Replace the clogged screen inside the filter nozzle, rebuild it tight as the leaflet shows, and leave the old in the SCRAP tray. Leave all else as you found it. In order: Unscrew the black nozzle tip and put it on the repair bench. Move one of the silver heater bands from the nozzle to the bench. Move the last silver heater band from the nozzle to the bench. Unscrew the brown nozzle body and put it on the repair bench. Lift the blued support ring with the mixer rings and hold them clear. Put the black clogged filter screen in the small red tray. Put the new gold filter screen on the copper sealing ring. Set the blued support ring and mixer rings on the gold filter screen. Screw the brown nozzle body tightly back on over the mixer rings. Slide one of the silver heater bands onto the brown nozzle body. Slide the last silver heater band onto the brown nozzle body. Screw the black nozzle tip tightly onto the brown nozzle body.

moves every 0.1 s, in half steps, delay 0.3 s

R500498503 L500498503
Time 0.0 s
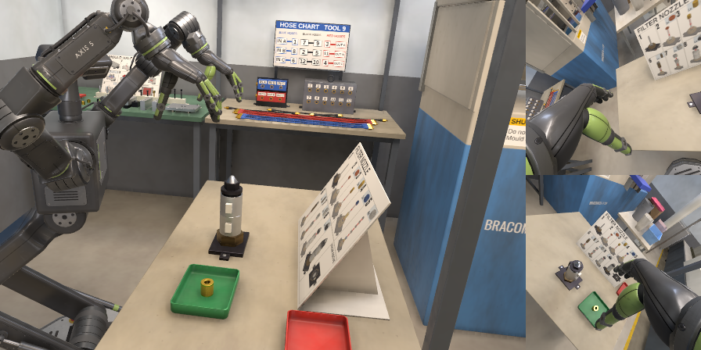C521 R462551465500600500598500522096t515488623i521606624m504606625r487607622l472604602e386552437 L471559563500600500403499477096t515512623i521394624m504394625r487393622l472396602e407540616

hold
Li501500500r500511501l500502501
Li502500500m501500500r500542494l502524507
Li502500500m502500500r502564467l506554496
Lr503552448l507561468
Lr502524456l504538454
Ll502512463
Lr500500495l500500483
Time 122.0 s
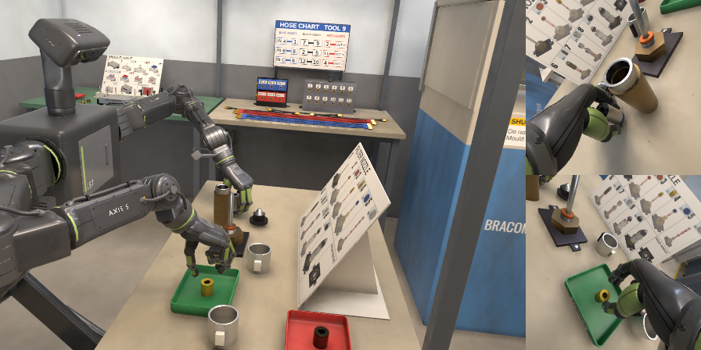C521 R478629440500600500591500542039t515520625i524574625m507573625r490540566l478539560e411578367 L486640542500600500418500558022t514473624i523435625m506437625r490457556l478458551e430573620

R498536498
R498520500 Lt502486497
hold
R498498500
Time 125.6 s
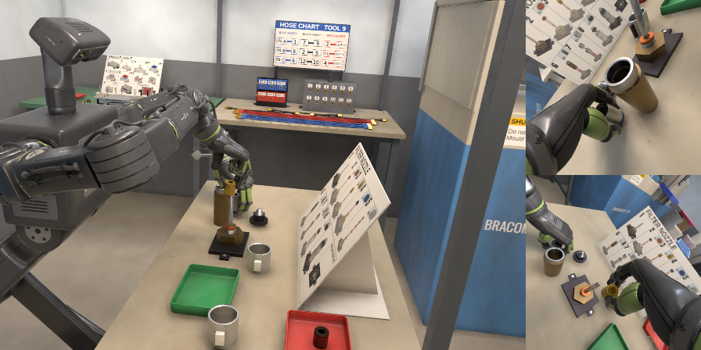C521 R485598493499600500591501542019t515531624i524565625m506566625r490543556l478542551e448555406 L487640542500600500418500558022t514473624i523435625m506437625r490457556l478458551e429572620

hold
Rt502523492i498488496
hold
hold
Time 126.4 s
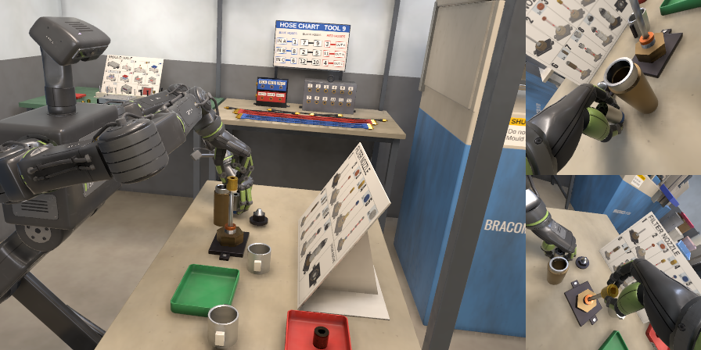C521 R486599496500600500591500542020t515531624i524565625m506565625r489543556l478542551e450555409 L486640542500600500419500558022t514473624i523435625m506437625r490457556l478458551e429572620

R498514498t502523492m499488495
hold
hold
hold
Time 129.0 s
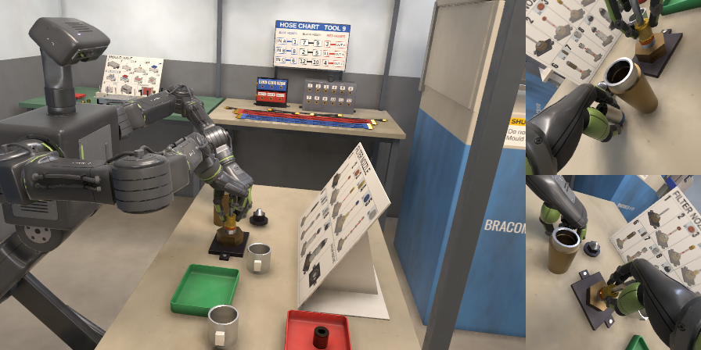C521 R486624496500600500591500542020t515530624i524564625m505565624r489543556l478542551e453568409 L486640542500600500419500558022t514473624i524435626m507437625r490457556l478458551e429572620

R496492498t500491500i500510500m501508501r501496504l501498505 L498442498t502483495m500505498
R496476500500498500500t500494500i500505500m501504501r500499505l500499504 L498432498
R498458500i500501500r500499503l501498504 L498426498t502484496
R498434498r500501505l501499504 L498422494t502486496
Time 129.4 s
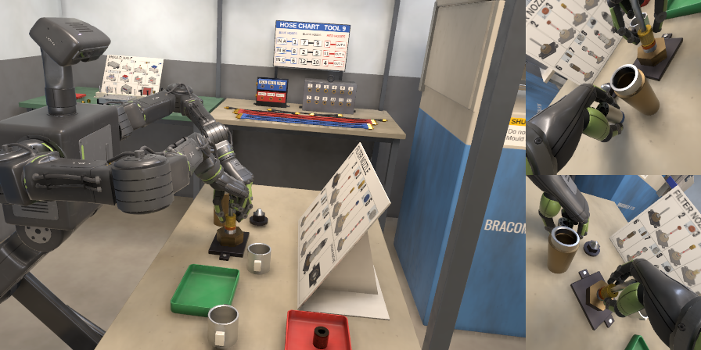C521 R486624495500600500591500542033t515523624i524571625m505571625r490542557l478541551e453568408 L486633542500600500418500558022t514473624i524435626m507437625r490457556l478458551e428570620

R498416498l501499504 L497418490502500500500m500504499e502468494
R498408496l500501503 L497418480t502487497e509460487
R496408494r500500502l500500501 L496420468
R491420476500502500500l500500501 L496430454t503487497i498510497
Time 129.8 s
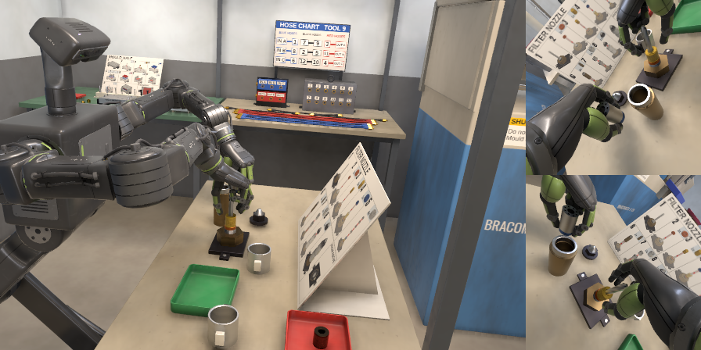C521 R486614495500600500590500543040t514519624i524574625m506574625r490541563l479539557e451562408 L487618541500600499418500558022t514473624i524435626m507437625r490457556l478458551e427566620

R486436455r500499501e470468468 L497440440t503487497
R476466427500504500500r500499501 L496456428t503488497i498509497m500503499
R469492405500506500500 L496470420
R466510394500508500500 L496484416t502489497m500502499e545456442
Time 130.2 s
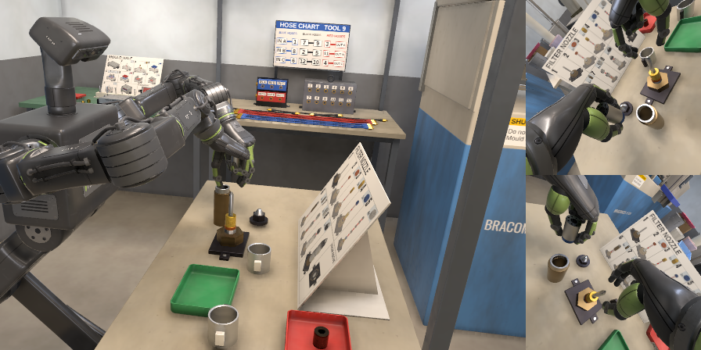C521 R485596492500600500591500542040t514519624i524574625m506574625r490541565l478539559e447554405 L486603534500600500419500558022t514473624i524436626m507437625r490457556l478458551e432556614

R466514394500508500500 L498492416t502488497e545460438
R467514396500506500500 L496496418t502487497e543466436
R467512396500506500500 L496500420t502486496m500503499e541472434
R467512396498506500500 L496506428t502485496i498510497m500504499e537478438
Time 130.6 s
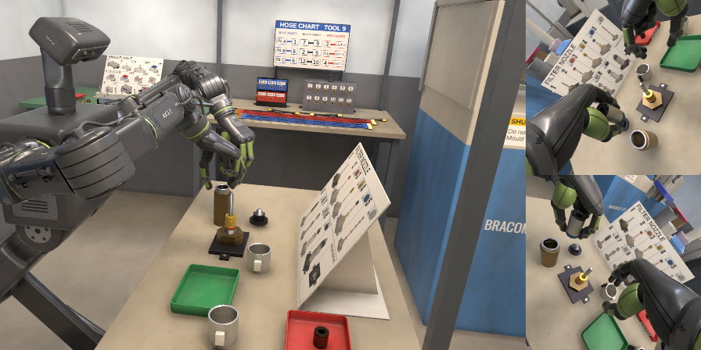C521 R479595472500600500593500538040t514519624i524574625m506574625r490540566l478539560e435557387 L486597517500600500419500558022t515473624i524435625m507437625r490457556l478458551e442547602

R467512396498506502500 L497510442e531488446
R467512400500508502500 L498514462t502485496e520494465
R469510407500508500500 L497516480
R476506427 L498510494
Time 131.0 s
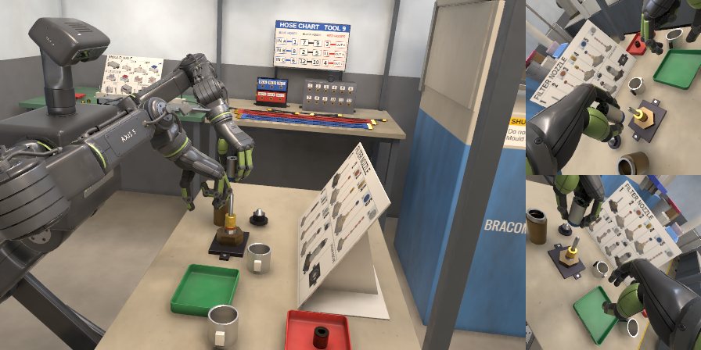C521 R472598449501600500594499533040t514519624i524574625m506574625r490540566l479539560e415565371 L486599500500600500419500558022t515473624i524435626m507437625r490457556l478458551e450542588

R483504451498502500500
R491502476
Lt501486497
hold
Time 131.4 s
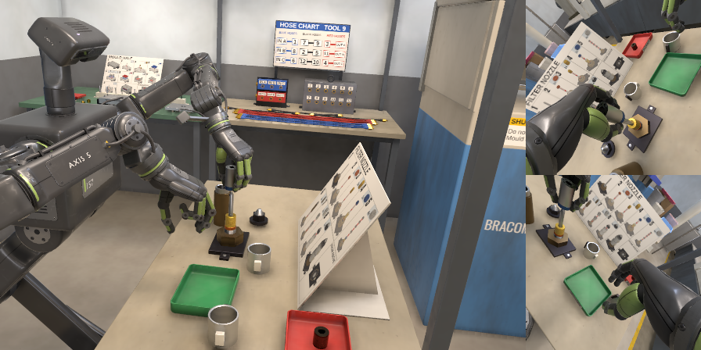C521 R466601431501600501596499529040t514519624i524574625m506574625r490540566l479539560e398572364 L486602496500600500419500558022t515473624i524435626m507437626r490457556l478458551e452542586

hold
Lt502487497i498510497m500503499
Lt502488497i498509497
R498498504 L496496504t502490498m500502499
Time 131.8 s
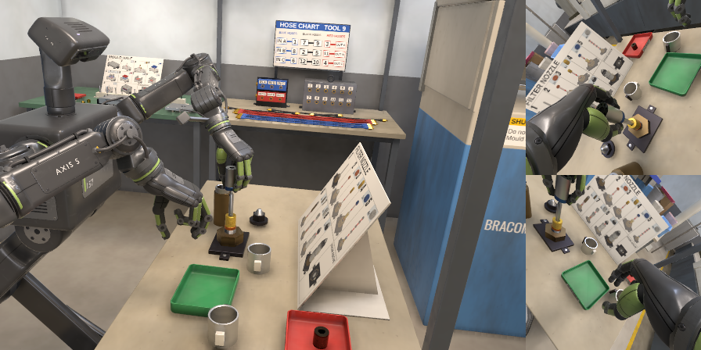C521 R466601429500600500596500529040t514519624i524574625m506574625r490540566l479539560e397572363 L486602496500600500419500558022t515473624i524435626m507437626r490457556l478458551e452542586

R498498506 L496496506i499508498
hold
Lt501489497
hold
Lt501490497
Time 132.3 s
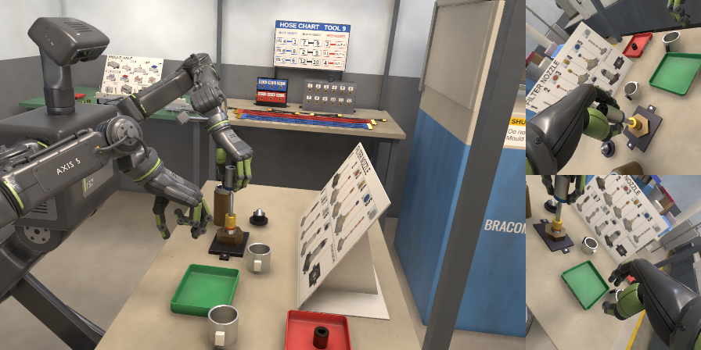C521 R466601429500600500596500529040t514519624i524574625m506574625r490540566l479539560e397572364 L486602497500600500419500558023t515474625i524435625m507437625r490457556l478458551e452542586

L500502502
L502512504t502489497i498509497m500503499
L504522506t502486497i498510497m499504499
L502526506t502484496i498511497m499505498
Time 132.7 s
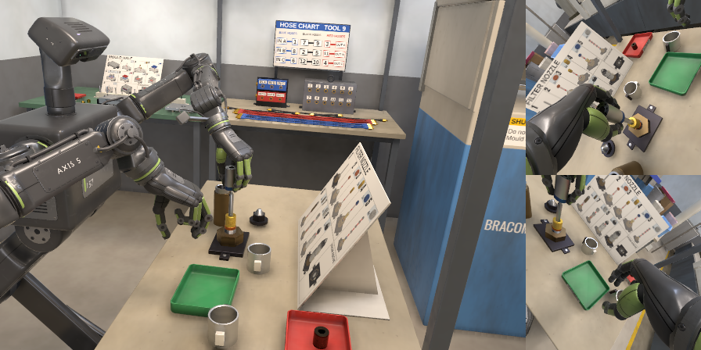C521 R466601429500600500596500529040t514519624i524574625m506574625r490540566l479539560e397572364 L486602497500600500419500558022t515473624i524435626m507436626r490457556l478458551e452543586

L498522504t502483496m500505498
Lt502485496
Lt502486496m500504498
Lt502488497i498510497m500503499
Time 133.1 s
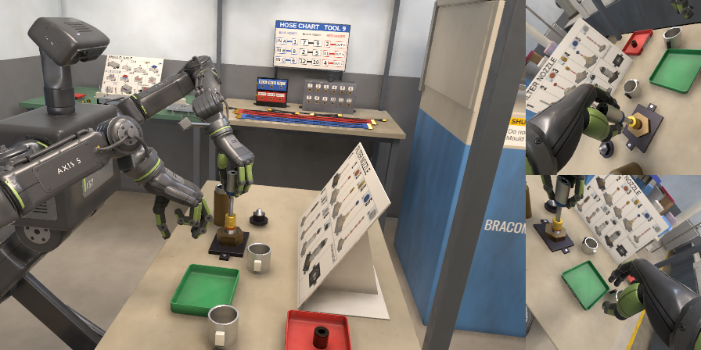C521 R466601429500600500596500529040t514519624i524574625m506574625r490540566l479539560e397572364 L487607497500600500419500558022t515473624i524435626m506437625r490457556l478458551e453545586

Lt502489497
L498502502i499509497m500502499
L498512502t501490497
L498526502t501489497
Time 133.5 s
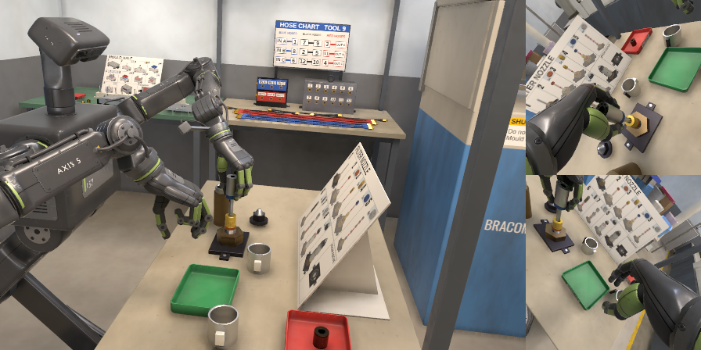C521 R466601429500600500596500529040t514519624i524574625m506574625r490540566l479539560e397572364 L486608497500600500419500558022t515473624i524435626m506437625r490457556l478458551e453545586

L498536502t501486497i498510497m500503499
L498540502t502482495i498512496m500505498e510514497
L498534502t502481495e510514495
L498526502t502482495e508512496
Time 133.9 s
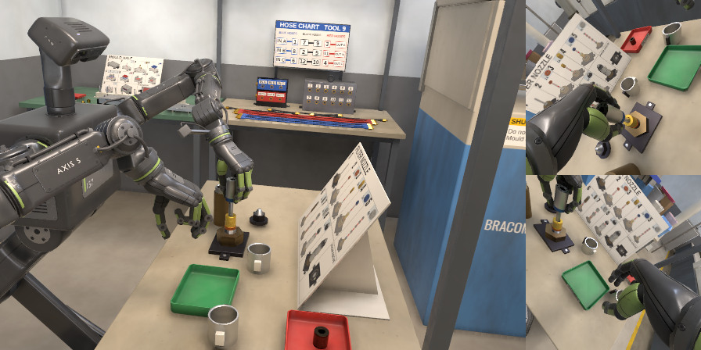C521 R466601429500600500596500529040t514519624i524574625m506574625r490540566l479539560e397572364 L487612497500600500419500558022t515473624i524435625m506437625r490457556l478458551e455548586

L498522502t502484496m500504499e506510498
L498514502
Lt502485496i498511497
L498502502t502486496i498510497m500503499
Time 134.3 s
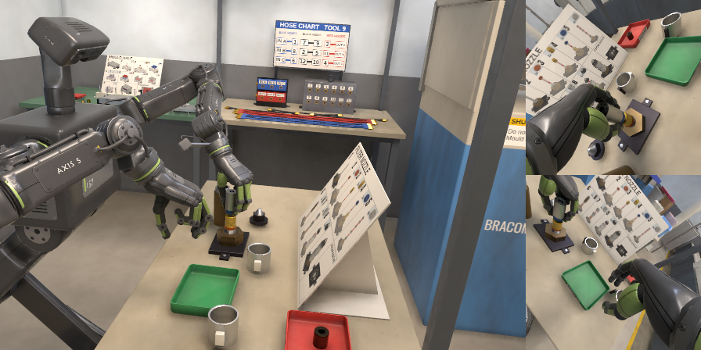C521 R466601429500600500596500529040t514519624i524574625m506574625r490540566l479539560e397572364 L486620497500600500418500558021t515473624i524435625m506438625r490457556l478458551e457551585

hold
Lm500502499
Lt501493499i499505499m500501500
Lt500499500i500501500m500501500
L498500502t500502500i500498500m500498500
L498498502t500504500i500496500m500496500
L498498502500498500500t500508500i500491500m500488500r500501502l500501501
Lt501508500i500491500m500489500r500502503l500501504
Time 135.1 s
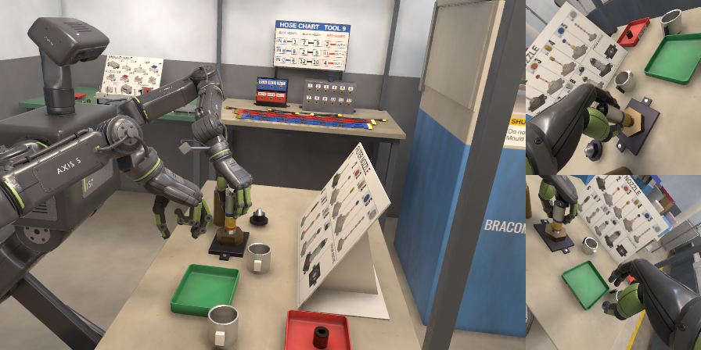C521 R466601429500600500596500529040t514519624i524574625m506574625r490540566l479539560e397572364 L487621497500600500419500558024t514475624i524434626m506437625r490457556l478458551e457551585

L498488502t501504500i500494500r500503505l500501503
L498472502m500498500r500501506l501501505
L498450502t500499500r500500504l500500503
L498426502r500499503l500500503
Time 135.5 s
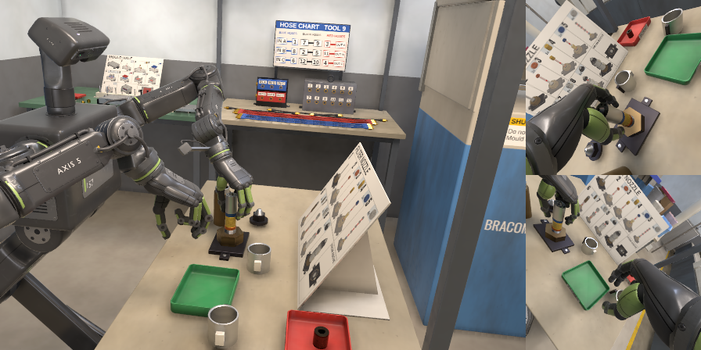C521 R466601429500600500596500529040t514519624i524574625m506574625r490540566l479539560e397572364 L487620497500600500418500557042t515482624i524425626m506425625r490459559l478460554e457551585

L498414504r500500502l500500502e474460505
L496410506r500500502
L493424516i499500500
L488454539r500501501l501500501
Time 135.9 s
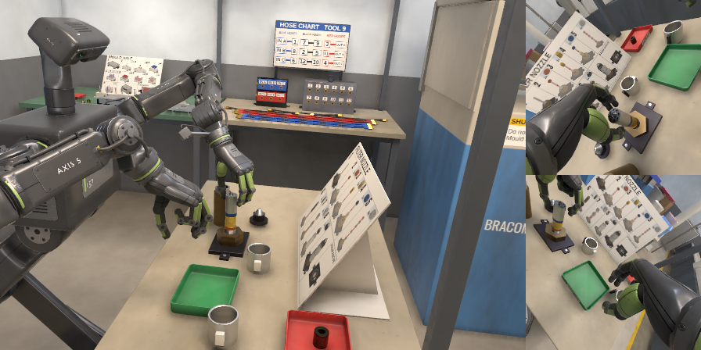C521 R466601429500600500596500529040t514519624i524574625m506574625r490540566l479539560e397572364 L487606497500600500418500557041t515482624i524425626m506425625r490459564l478460557e453545586

L481490561r500501501
L476520581
L473540592l500501501e452542583
L473546594500502500500e444548581
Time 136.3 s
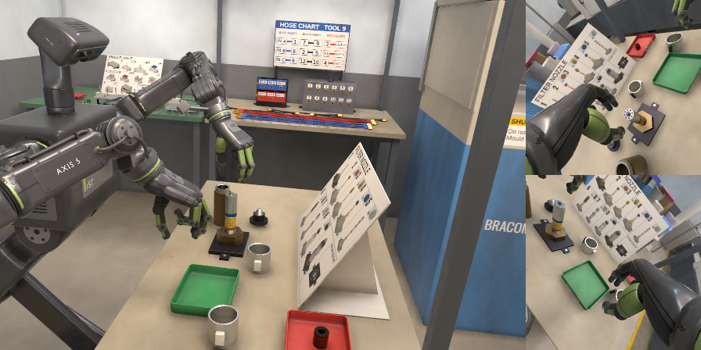C521 R466601429500600500596500529040t514519624i524574625m506574625r490540566l479539560e397572364 L484596504500600500418500557041t515481624i523425626m506425625r490460566l479460559e447543594

L474540579
L479530559
R498498500 L488518537
L495508516
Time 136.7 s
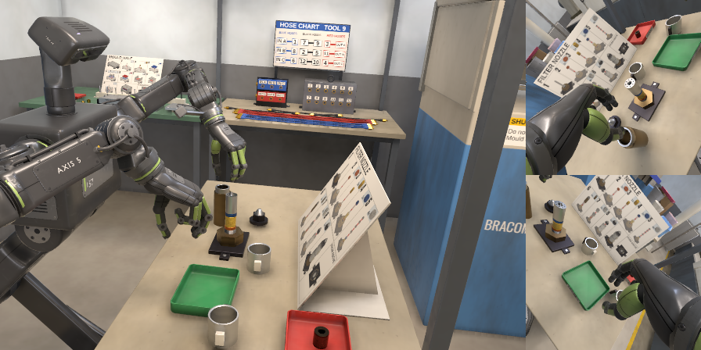C521 R465601430500600500596500529040t514519624i524574625m506574625r490540566l479539560e397572364 L479605523501600499418501558041t515481624i523425626m506425625r490460566l479461560e436553611

hold
hold
hold
hold
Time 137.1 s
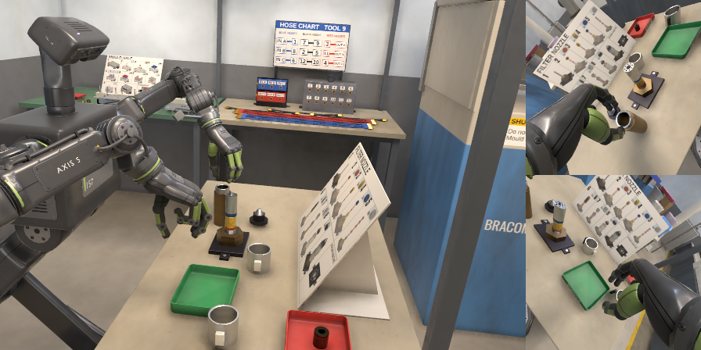C521 R465601430500600500596500529040t514519624i524574625m506574625r490540566l479539560e397572364 L477608528500600500419500558041t515481624i523425626m506425625r490460566l479461560e432557615

hold
L500498500
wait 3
L498514500t500510500i500490500m500489500
L498532500
L498550500
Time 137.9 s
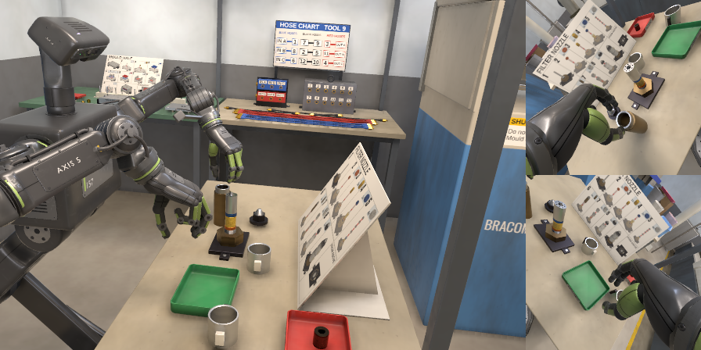C521 R465601430500600500596500529040t514519624i524574625m506574625r490540566l479539560e397572364 L478608528500600500418500558041t515481624i523425626m506425625r490460566l479461560e432557614

L498560500
L498552502
L498536502
L498518500
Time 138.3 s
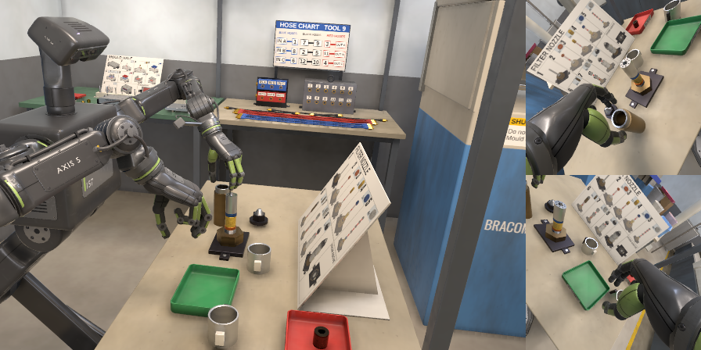C521 R465601430500600500596500529040t514519624i524574625m506574625r490540566l479539560e397572364 L477616528500600500418500558061t515491624i523415626m507415625r490460566l479461560e434561614

hold
hold
hold
L498498502500502500500t500488500i500511500m500512500
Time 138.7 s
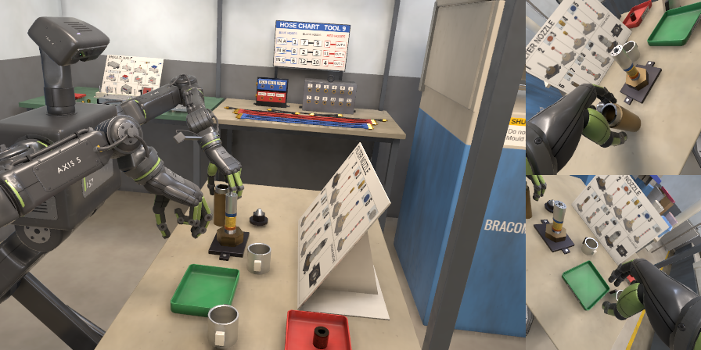C521 R465601430500600500596500529040t514519624i524574625m506574625r490540566l479539560e397572364 L477623528500600500418500558062t515491624i523415626m507415625r490460566l479461560e435563615

L496498502
L496496500500502500500t500488500i500511500m500512500
L496496500t500490500i500508500m500507500
L496498500500500500500t501488498i500508499m500507498r500500499l500500499
L496498500500498500500t503473492i499515496m499513495r500500497l501500497e500494498
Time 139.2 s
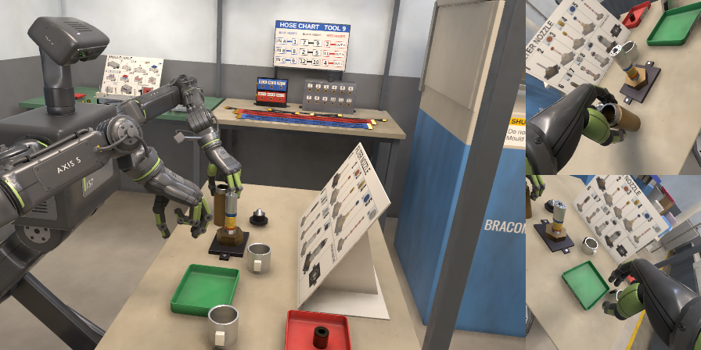C521 R465601430500600500596500529040t514519624i524574625m506574625r490540566l479539560e397572364 L477623528500600500419500559044t515482625i523423626m507424625r490460566l479461560e435563615

Lt504461485i498521494m499519492e500492498
L496494500r500500497l501499497
L496476500t505460485i497523494m500521493r500500497l501499497
L498454500i497524494r500500497
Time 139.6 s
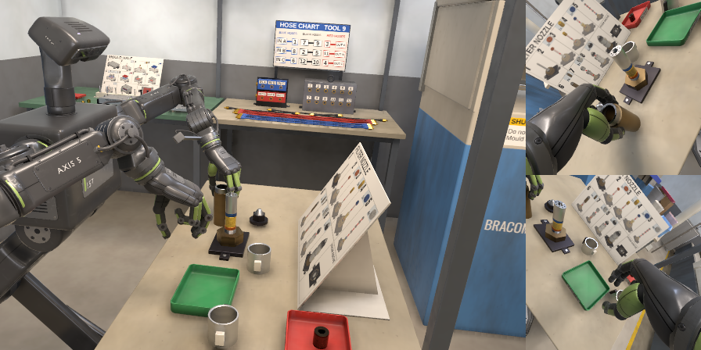C521 R466601430500600500596500529040t514519624i524574625m506574625r490540566l479539560e397572364 L477623528500600500419500558040t515481624i524425626m506425625r490460564l479461558e435562615

L500426500r500500497l500500498
L498400500500498500500r500500497l500500498
L500386496500494500500e487454491
L501384490500488500500r500499498l500499498e495444480
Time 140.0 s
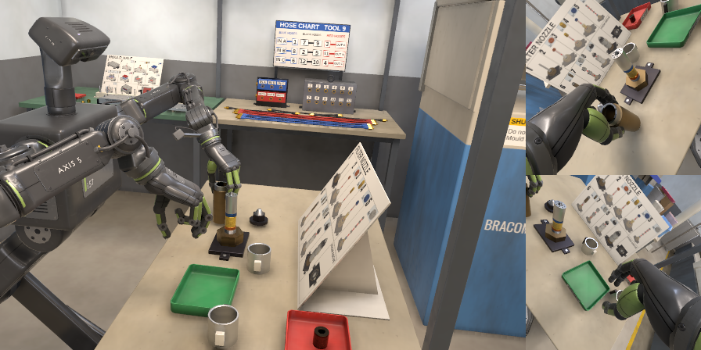C521 R466601430500600500596500529040t514519624i524574625m506574625r490540566l479539560e397572364 L477618528500600500419500558040t515480624i524426626m507426625r490460561l479460555e433560615

L505386476500474498500e506430462
L508394462500456500500e517414439
L513418445500436500500t505459484r499499499l500499499e527398408
L519442435500420500500e532394380
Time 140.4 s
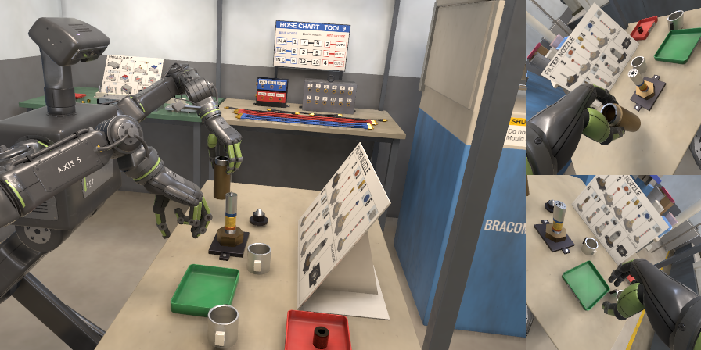C521 R465601430500600500596500529040t514519624i524574625m506574625r490540566l479539560e397572364 L477595527500600500415500552040t515481625i524426626m507426625r490460558l479460552e432548611

L520468429500414498500e531404360
L520484429500412498500r500499499e528424348
L518494431500414498500e524446345
L517496437500420498500e518466353
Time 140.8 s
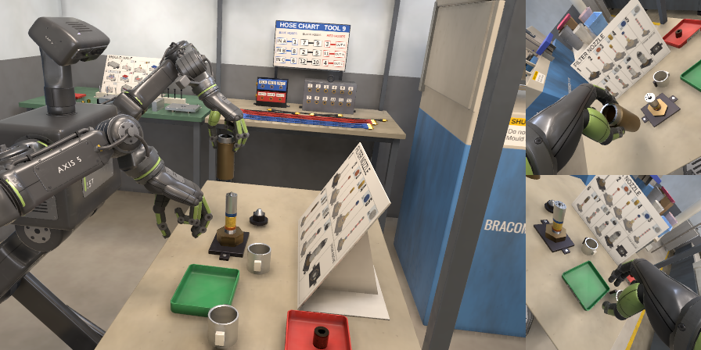C521 R466601430500600500596500529040t514519624i524574625m506574625r490540566l479539560e397572364 L481581515499600500400499506040t515481624i524426626m507426625r490459557l478458551e438528587

L513500451500438498500e512486385
L508504470500458498500e510498421
L503502490500478500500e506502462
Le501500486
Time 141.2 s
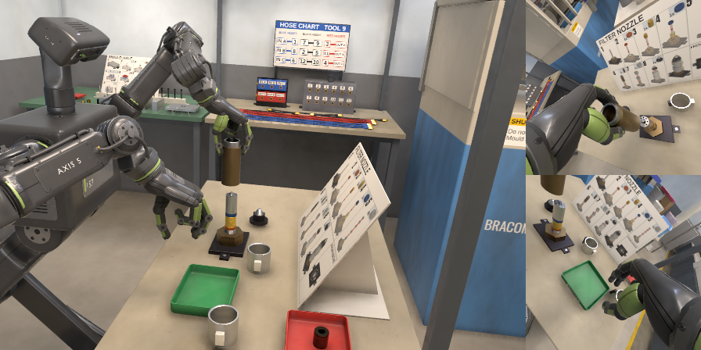C521 R466601429500600500596500529040t514519624i524574625m506574625r490540566l479539560e397572364 L485581500500600500415500448040t516480624i524426626m507426625r490458556l478458551e443520557

L498492504
hold
L496494500
L494500498
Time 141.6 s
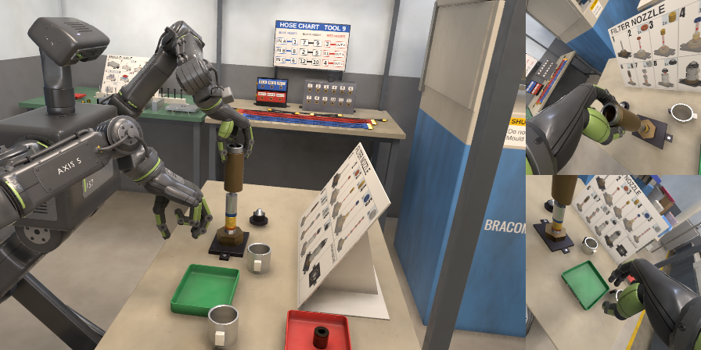C521 R466601430500600500596500529040t514519624i524574625m506574625r490540566l479539560e397572364 L486582497500600500423500436040t516480625i524426626m507426625r490458556l478458551e443520553

L490508501
L492514502
L496516502
L498516502
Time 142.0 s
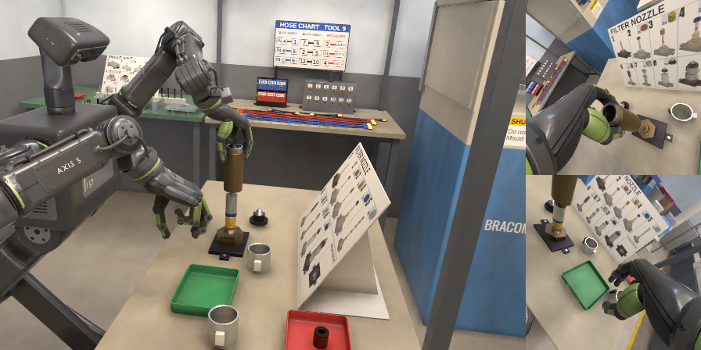C521 R466601429500600500596500529040t514519624i524574625m506574625r490540566l479539560e397572364 L486583496500600501423500437040t516480625i524426626m507426625r490458556l478458551e444520552

L496514502
L496506502498498500500
hold
L498494504
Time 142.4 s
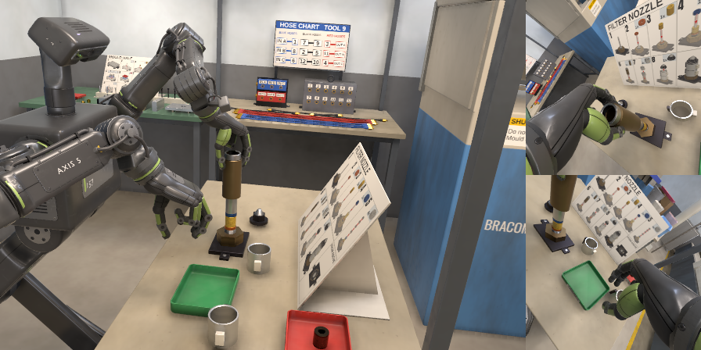C521 R466601429500600500596500529040t514519624i524574625m506574625r490540566l479539560e397572364 L485588496500600500423500437040t516480625i524426626m507426625r490458556l478458551e445522552

hold
hold
hold
hold
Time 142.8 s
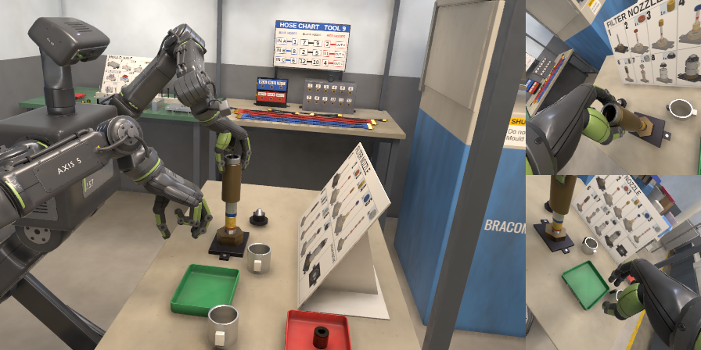C521 R465601429500600500596500529040t514519624i524574625m506574625r490540566l479539560e397572364 L485589496500600500423500436040t516480625i524426626m507426625r490458556l478458551e446522552

Lt503460484r500499499
hold
L496492504
hold
hold
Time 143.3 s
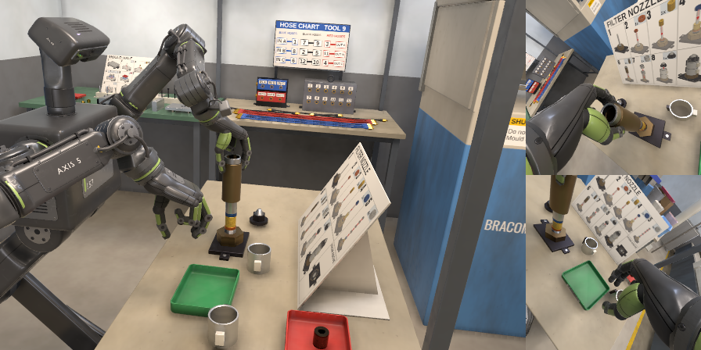C521 R466601429500600500596500529040t514519624i524574625m506574625r490540566l479539560e397572364 L485589496500600500423500436040t515481624i524426626m507426625r490458556l478458551e446522552

L498500502500488500500
L498510502500474500500
L498522502500454500500e507508452
L498532502500436498500e511514441
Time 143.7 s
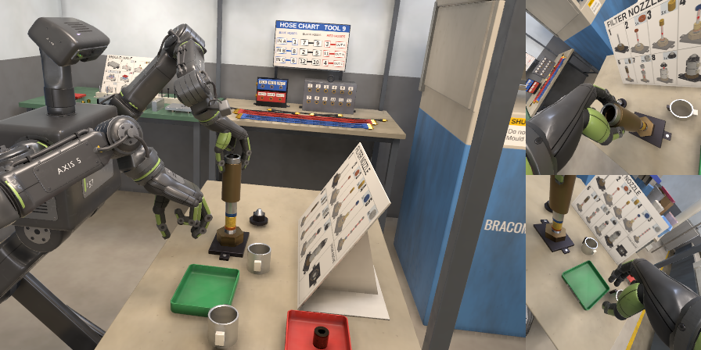C521 R466601429500600500596500529040t514519624i524574625m506574625r490540566l479539560e397572364 L485589497500600500424500435040t515480624i524426626m507426625r490457556l478458551e446522551

L496540502500424498500
L496544502500418500500e542552454
L498540502500422500500e555570473
L498536504500430500500e549568487
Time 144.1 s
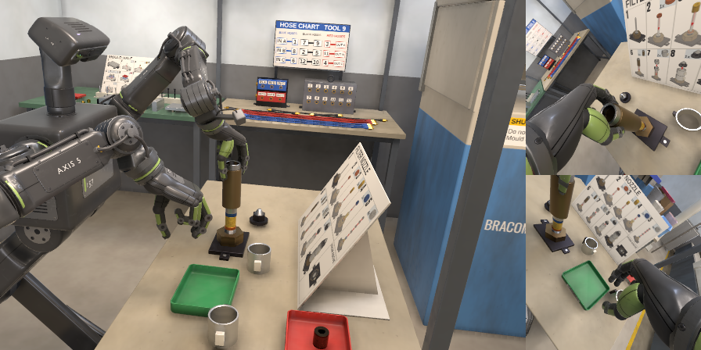C521 R466601429500600500596500529040t514519624i524574625m506574625r490540566l479539560e397572364 L485596497500600500454500411040t515480624i524426626m507426625r490457556l478458551e449526541

L496526504500448500500e532550492
L496518502500468500500e520534495
L496516502500486500500e514522497
L496518502e508514498
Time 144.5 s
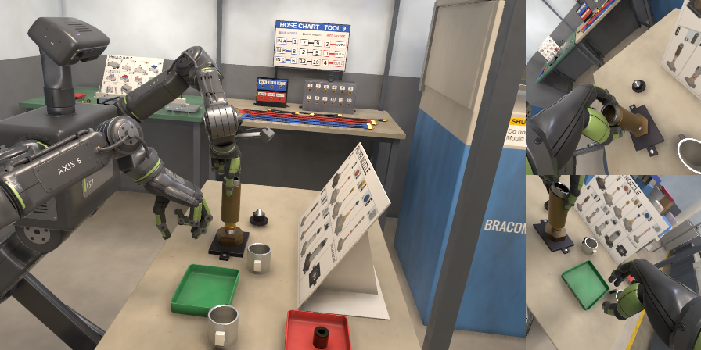C521 R466601429500600500596500529040t514519624i524574625m506574625r490540566l479539560e397572364 L485606497500600500507500400040t515481624i524426626m507426625r490457556l478458551e458539537

L496510504e502506498
L496500504e500502498
Le500500498
hold
